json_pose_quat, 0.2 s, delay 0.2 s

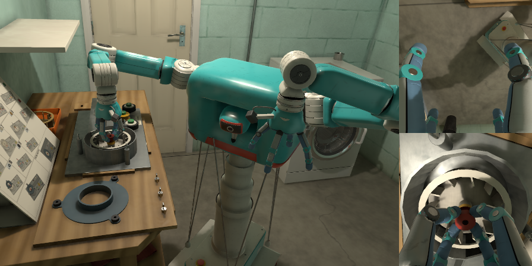R 436 -294 83, 0 0 -100, 29 -96 0, 21, tips 0 -18 122, 17 0 123, 0 17 122, -17 0 123. L 394 262 209, 0 0 -100, 0 -100 0, 126, tips 0 73 123, 73 0 123, 0 -73 123, -73 0 123. Base. Camera 1054 435 603, -75 -46 -47, -55 83 6
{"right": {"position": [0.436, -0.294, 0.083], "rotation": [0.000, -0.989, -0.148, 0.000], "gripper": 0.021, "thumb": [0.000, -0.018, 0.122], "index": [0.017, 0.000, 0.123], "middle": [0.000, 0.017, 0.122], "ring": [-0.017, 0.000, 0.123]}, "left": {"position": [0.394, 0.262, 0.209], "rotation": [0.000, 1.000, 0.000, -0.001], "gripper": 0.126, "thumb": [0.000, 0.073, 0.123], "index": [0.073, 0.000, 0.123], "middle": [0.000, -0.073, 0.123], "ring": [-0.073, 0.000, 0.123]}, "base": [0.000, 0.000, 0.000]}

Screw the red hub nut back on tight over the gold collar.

{"right": {"position": [0.436, -0.293, 0.084], "rotation": [0.000, -0.943, 0.332, 0.001], "gripper": 0.006, "thumb": [0.000, -0.009, 0.118], "index": [0.002, 0.000, 0.116], "middle": [0.000, 0.005, 0.116], "ring": [-0.003, 0.000, 0.116]}, "left": {"rotation": [0.000, 1.000, 0.000, 0.000]}}
